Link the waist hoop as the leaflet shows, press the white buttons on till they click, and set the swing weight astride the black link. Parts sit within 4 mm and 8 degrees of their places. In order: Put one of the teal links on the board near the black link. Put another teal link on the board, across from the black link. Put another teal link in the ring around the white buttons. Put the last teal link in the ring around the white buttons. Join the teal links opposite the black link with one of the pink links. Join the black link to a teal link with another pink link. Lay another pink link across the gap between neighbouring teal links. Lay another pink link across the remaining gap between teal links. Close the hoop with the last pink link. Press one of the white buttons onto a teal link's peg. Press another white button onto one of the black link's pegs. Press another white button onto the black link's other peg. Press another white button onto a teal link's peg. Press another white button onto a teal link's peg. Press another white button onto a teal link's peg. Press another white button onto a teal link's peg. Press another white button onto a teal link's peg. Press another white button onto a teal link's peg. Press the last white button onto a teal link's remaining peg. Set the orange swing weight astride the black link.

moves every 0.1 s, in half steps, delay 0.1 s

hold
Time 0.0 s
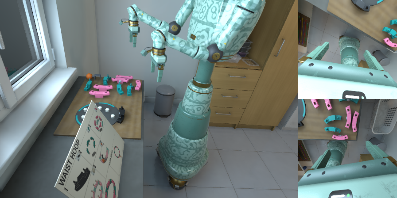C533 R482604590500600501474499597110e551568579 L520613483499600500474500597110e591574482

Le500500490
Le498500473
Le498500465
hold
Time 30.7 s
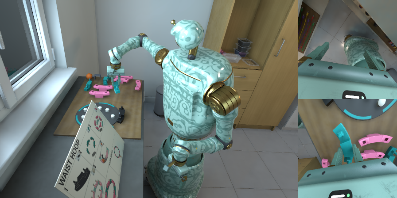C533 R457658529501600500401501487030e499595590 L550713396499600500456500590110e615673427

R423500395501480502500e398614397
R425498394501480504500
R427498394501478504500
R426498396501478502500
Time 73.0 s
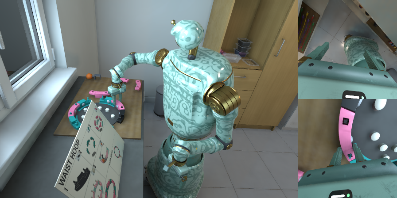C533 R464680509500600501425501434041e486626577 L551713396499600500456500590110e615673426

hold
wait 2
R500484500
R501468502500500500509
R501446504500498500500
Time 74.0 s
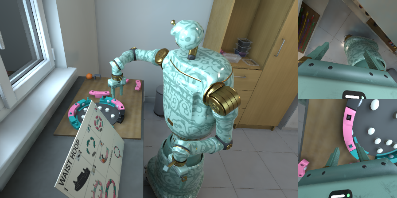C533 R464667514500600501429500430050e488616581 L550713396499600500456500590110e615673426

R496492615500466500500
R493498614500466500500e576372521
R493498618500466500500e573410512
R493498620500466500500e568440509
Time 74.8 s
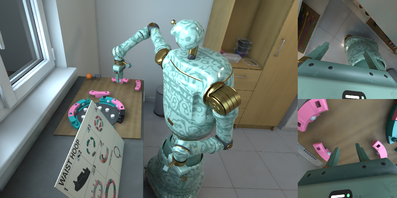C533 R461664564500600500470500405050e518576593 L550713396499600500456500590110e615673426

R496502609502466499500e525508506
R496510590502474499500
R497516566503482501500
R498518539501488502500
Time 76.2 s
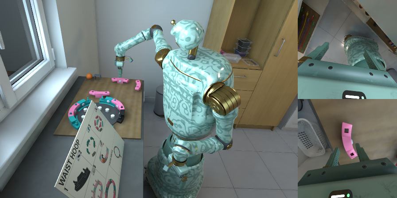C533 R460669593500600500499500400050e523579595 L550713396499600500456500590110e615673426

R497528499
R499536498
R502532499
R500522500
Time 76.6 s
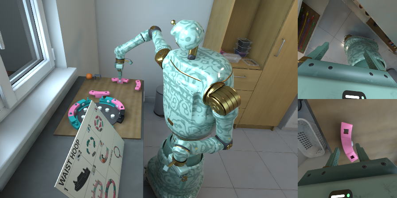C533 R460675592500600500499500400050e521582596 L550713396499600500456500590110e615673426

R500514500
R500508500500502500500
R502504499
hold
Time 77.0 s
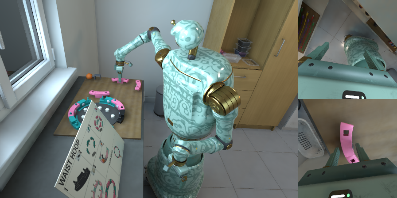C533 R460679592500600500498500400050e519583596 L550713396499600500456500590110e615673426

hold
R500498500500500500460
R500498500500500500460
R500500500500500500460
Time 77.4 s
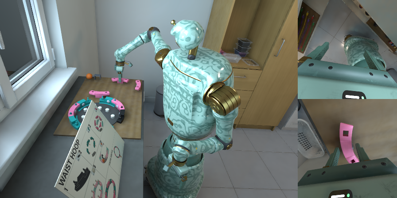C533 R460679592500600500498500400042e519583596 L550713396499600500456500590110e615673427

hold
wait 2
R500486500
R500470500
R500444500
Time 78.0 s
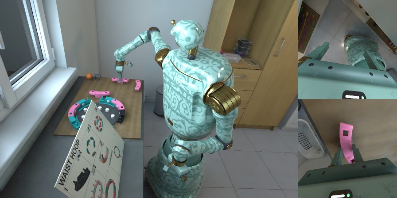C533 R460678592500600500498500400030e519583596 L550713396499600500456500590110e615673426

R498424494498498501500
R487420466500494500500
R472432435500492500500
R459460408500488500500
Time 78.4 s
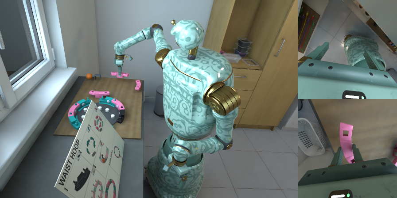C533 R459663589500600500500500400030e523577595 L551713396499600500456500590110e615673426

R452486392500486500500
R450498388500486500500
R450500386498486501500
R450498386498486501500
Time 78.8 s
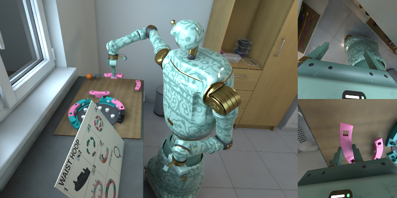C533 R449658568500600501509501400030e512582593 L550713396499600500456500590110e615673426

R450498386498486501500
R448500387498486501500
R448500387500486500500e410620437
R448500387501486502500
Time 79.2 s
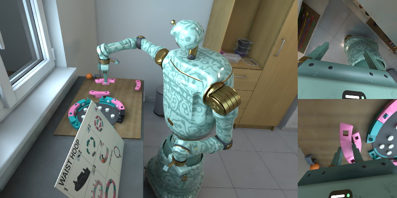C533 R438659543500600500520500402030e494603588 L550713396499600500456500590110e615673427

R452502392501486502500
R463524413501490502500
R475542443501492502500
R489542474
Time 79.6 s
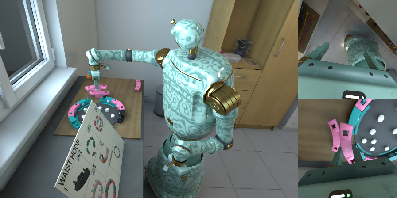C533 R427661521501600500529500404030e478620570 L550713396499600500456500590110e615673426

R498530494
R503518501
R503510501
R501504502
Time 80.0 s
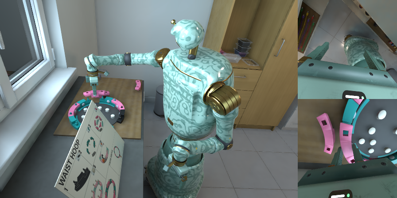C533 R426668517500600500531500405030e476624567 L550713396499600500456500590110e615673426

hold
hold
hold
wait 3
R500504500
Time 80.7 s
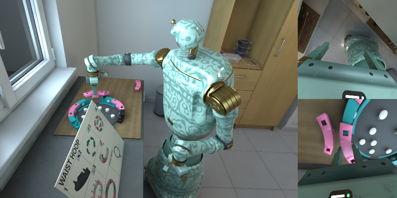C533 R426669517500600500531500405030e477624567 L550713396499600500456500590110e615673426

R500512500
R502520499
R503526501
R501528502500498500500
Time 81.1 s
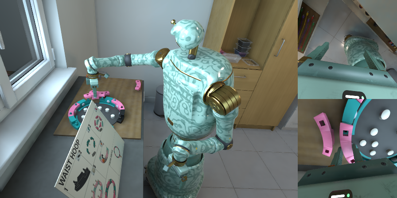C533 R426672517500600500531500405030e477626567 L550713396499600500456500590110e615673426

R502530499
R502526499500500500500
R502520499
R500512500
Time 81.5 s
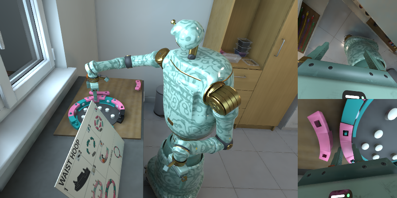C533 R426678518500600500532500405030e478629567 L550713396499600500456500590110e615673426

R500506500
hold
hold
R501504502500500500511
hold
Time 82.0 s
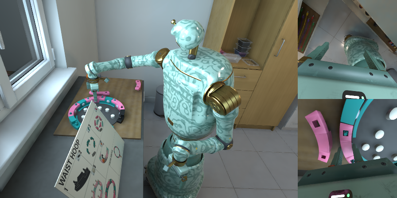C533 R426679517500600500532500405030e478629566 L550713396499600500456500590110e615673426

hold
hold
R502498499
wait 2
R500484500
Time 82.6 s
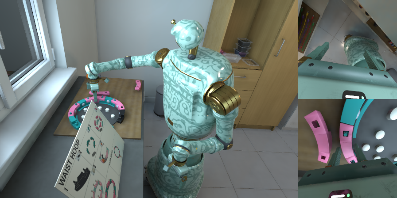C533 R426680518500600500532500405041e478629566 L550713396499600500456500590110e615673426

R501466504500502500509
R504448520500510500500
R508440537500520500500
R513460559500530500500
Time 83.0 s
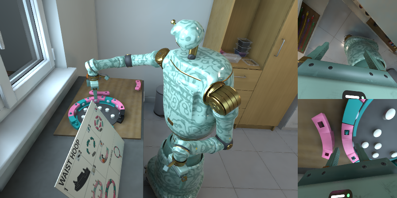C533 R426673519500600500528500404050e478626568 L550713396499600500456500590110e615673426

R517486570500534500500
R514502556500528500500
R509506533500516500500
R503506516500508500500
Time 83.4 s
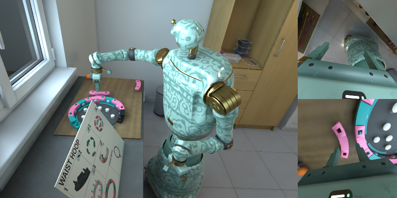C533 R429669532500600500507500400050e484618578 L550713396499600500456500590110e615673426

R501506508
R501502504500502500500
hold
hold
